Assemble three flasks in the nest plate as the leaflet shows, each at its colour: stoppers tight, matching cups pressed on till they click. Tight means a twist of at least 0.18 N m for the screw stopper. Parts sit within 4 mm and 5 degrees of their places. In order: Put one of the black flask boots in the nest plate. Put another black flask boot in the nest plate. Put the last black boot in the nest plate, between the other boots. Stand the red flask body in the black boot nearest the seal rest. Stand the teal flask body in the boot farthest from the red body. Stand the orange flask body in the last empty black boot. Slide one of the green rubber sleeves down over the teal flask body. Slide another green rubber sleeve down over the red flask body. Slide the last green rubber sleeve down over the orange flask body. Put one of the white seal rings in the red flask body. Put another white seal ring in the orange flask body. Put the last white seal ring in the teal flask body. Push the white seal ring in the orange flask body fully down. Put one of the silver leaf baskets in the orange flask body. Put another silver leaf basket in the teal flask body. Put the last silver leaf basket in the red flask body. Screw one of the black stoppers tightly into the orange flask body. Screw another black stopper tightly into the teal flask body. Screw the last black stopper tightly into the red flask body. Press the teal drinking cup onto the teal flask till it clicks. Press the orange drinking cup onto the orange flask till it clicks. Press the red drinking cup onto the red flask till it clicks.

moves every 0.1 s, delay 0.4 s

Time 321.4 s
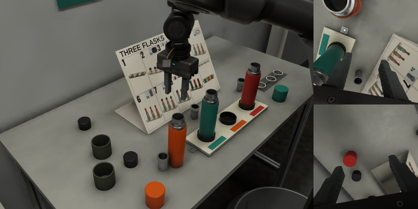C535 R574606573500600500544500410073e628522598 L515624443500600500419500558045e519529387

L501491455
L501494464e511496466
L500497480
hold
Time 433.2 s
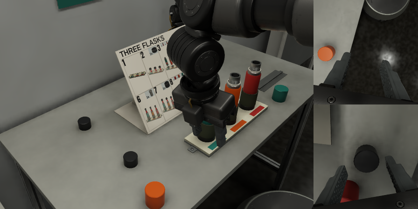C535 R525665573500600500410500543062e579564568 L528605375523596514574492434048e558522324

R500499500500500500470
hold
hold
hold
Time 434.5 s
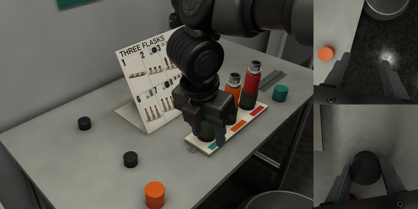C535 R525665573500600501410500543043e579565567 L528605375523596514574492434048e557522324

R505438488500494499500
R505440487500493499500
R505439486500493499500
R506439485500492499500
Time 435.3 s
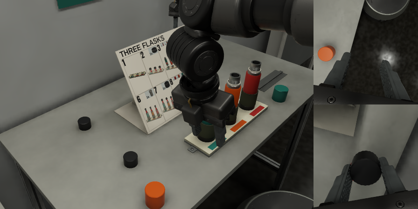C535 R528620564499600500404499528043e587534572 L528605375523596514574492434048e557522324

R516467456500477499500e508469486
R519487447499472499500e505479489
R520501444499469499500
R521510442499468499500
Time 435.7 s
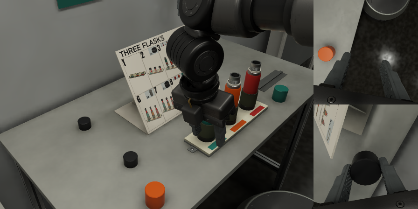C535 R532599555499600501401499511043e592517567 L528605375523596514574492434048e557522324

R520513442499469500500
R521514442499469500500
R521515442500468500500
R521515441500468499500
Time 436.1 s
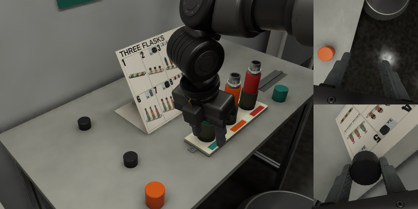C535 R541597531500600501406500466043e592511563 L528605375523596514574492434048e557522324

R521515441499469499500e480498468
R520515442499469500500
R520515443499469500500
R521515443499469500500e481498455
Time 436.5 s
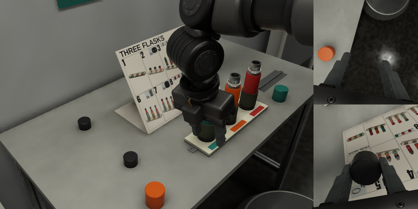C535 R548602511500600501426500433043e586511555 L528605375523596514574492434048e557522324

R521514444499470500500
R518512451500474500500
R515510460500479500500
R508506477500488500500
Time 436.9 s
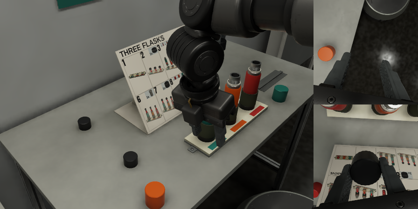C535 R557609485500600500465500406043e578510539 L528605375523596514574492434048e557522324

R504502492499495500500
hold
hold
R500500501
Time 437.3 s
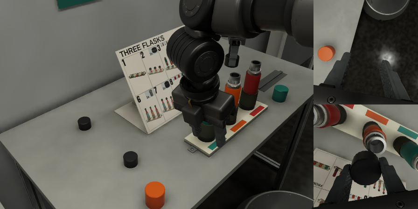C535 R562612471500600501490501401043e573511524 L528605375523596514574492434048e557522324

hold
hold
R499500500
hold
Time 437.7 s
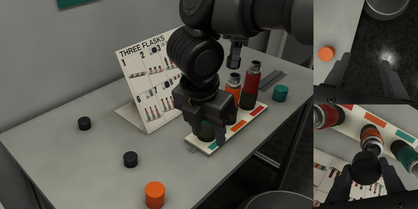C535 R562612472500600500490499401043e573511524 L528605375523596514574492434048e557522324

hold
hold
hold
R503501495
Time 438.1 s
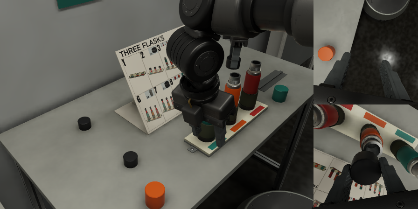C535 R562612471500600500490500401043e573511524 L528605375523596514574492434048e557522324

R505503490
R505505489
R504506491
R503507495
R502507498
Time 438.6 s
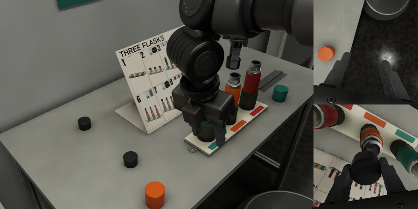C535 R562613470500600500490500401043e572511523 L528605375523596514574492434048e557522324

R501508499
R500507500
R500507500
R500506500
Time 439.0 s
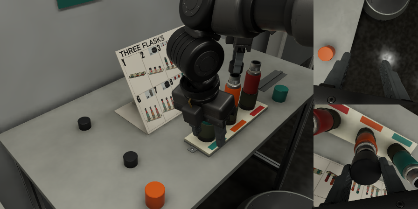C535 R564615467500600500490500401043e571513520 L528605375523596514574492434048e557522324

R500505500
hold
hold
hold
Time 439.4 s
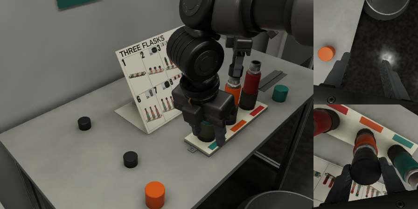C535 R564618467500600500490500401043e570516519 L528605375523596514574492434048e557522324

hold
hold
R501500501
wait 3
R500508500
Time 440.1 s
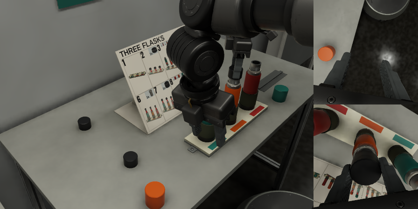C535 R564619467500600500490500401043e569516519 L528605375523596514574492434048e557522324

R500515500500504500500
R500513500500524500500
R500505500500546500500e497506500
R501503500500560500500e498505501
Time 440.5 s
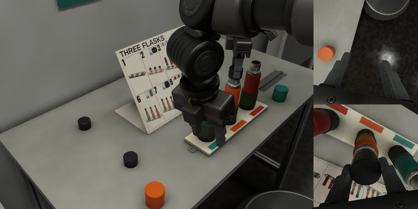C535 R564621467500600500490500401043e569517519 L528605375523596514574492434048e557522324

R501503500500563500500
R500503500500563500500
R500503501499562500500
R500503501499564500500e497507504
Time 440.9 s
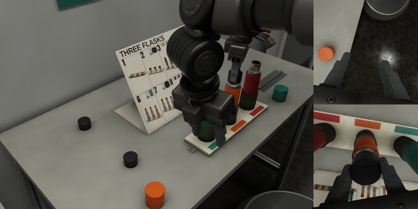C535 R564623467500600500433500425043e567520519 L528605375523596514574492434048e557522324

R501503500499564500500
R500503500500564500500
R500503500500563500500
R500503500500563500500
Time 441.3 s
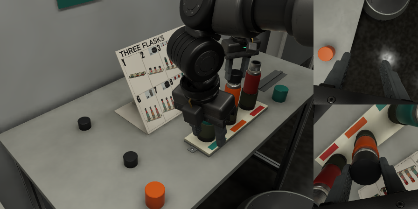C535 R564623467500600500400500491043e566522520 L528605375523596514574492434048e557522324

R500503500500563500500e498506501
R500503500500563501500
R500503500500563501500
R500503500500563500500
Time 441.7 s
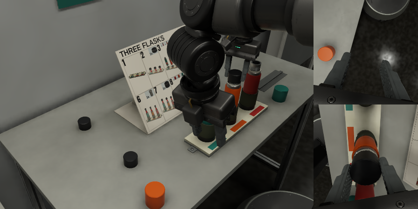C535 R564623467500600500429500570043e565525522 L528605375523596514574492434048e557522324

R499503500500563500500
R499503500500563500500e498506501
R499503500500563500500
R500503500500563500500
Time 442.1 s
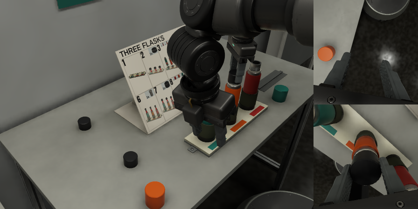C535 R564623467500600500518500598043e565528522 L528605375523596514574492434048e557522324

R500503500500564500500
R499503501500563500500e499504500
R499503501500563500500e502494497
R499503501500564500500
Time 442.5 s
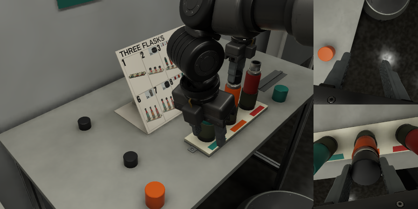C535 R564623467500600500586500550043e564530523 L528605375523596514574492434048e557522324

R500503501500564500500e500501499
R500503501500564500500
R499502501500559500500
R500501501500538500500
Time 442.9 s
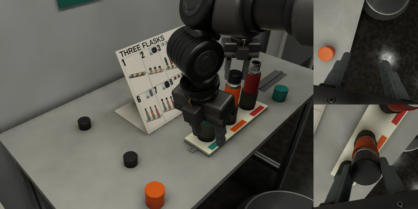C535 R564623467500600500594500467043e564529523 L528605375523596514574492434048e557522324

R500500501500517500513
R500499500
hold
hold
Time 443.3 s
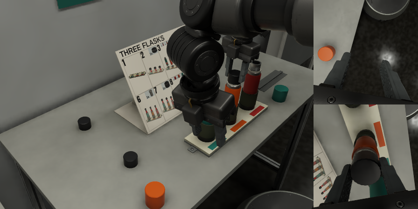C535 R564623467500600500554500416043e564531524 L528605375523596514574492434048e558522324

hold
hold
R500500500500496500500
R500500500500476500500
